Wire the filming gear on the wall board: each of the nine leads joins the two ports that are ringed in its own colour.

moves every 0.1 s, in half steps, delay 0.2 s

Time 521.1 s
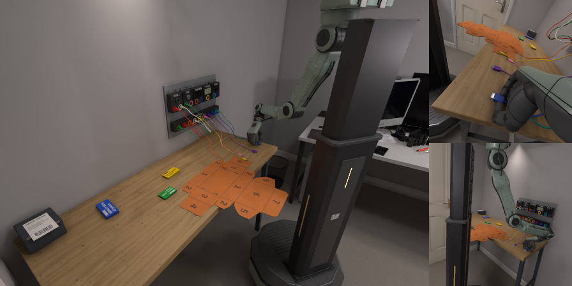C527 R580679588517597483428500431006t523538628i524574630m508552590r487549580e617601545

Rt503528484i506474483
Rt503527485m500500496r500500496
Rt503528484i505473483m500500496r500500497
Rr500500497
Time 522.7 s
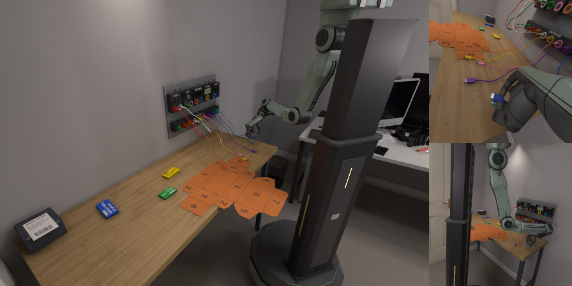C527 R571664589504597475401501487005t523539628i524573631m508554575r487552567e623607530

R454444489499558502500
R454444489496558502500
R455444488496558502500
R454444486497558503500
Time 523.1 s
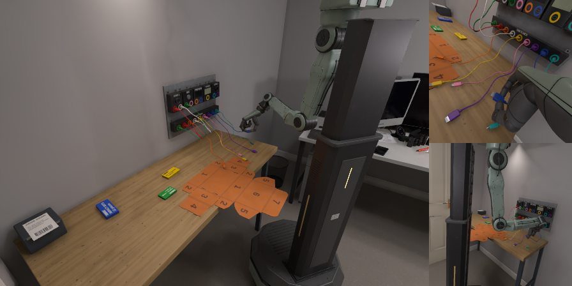C527 R560652586492596474405501531004t524540628i524573630m508554576r487552567e626609517

R452446488497556503500
R454450489497554503500
R454450492497554503500
R453452493498552506500
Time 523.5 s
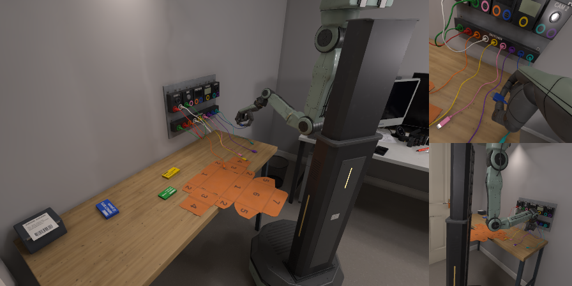C527 R549639584480596478427501568004t524540628i524573630m508554576r487552567e628610509

R450452496498550506500
R450452496498550506500
R447450497498550506500
R446448495498552506500
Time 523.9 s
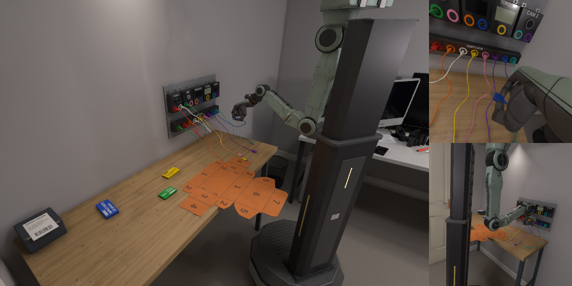C527 R538628583470594487459500591004t524540628i524573630m508554576r487552567e627610509

R443446496499556507500
R440446496499556507500
R437446496499556507500
R438446499499558507500
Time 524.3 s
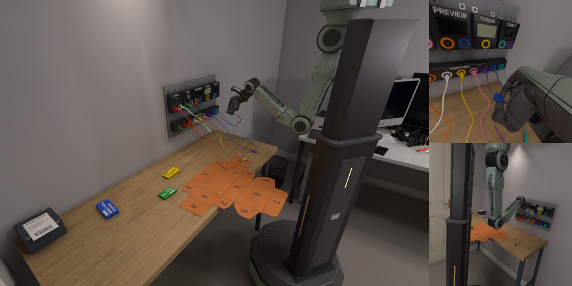C527 R525616582462592500499500600004t524540628i524573630m508554576r487552567e615609514

R436448500502558507500
R434458509502552504500
R433474522500544503500
R438490531502536501500
